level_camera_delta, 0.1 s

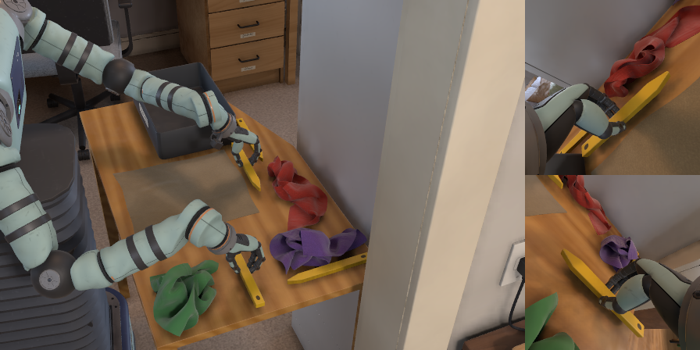R -39 1040 973, 0 100 0, 92 0 39, 15, tips 13 24 104, 17 51 105, 3 51 105. L -41 1041 1341, 0 100 0, -94 0 -35, 15, tips 13 -24 104, 18 -51 105, 4 -52 105. Base. Camera 1877, 0 63 78, 100 0 0

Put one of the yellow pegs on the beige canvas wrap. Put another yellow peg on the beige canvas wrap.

R496497506500501500485t502519493i500488496m501493497 L478499488500500500485t502481493i500512495m500505498
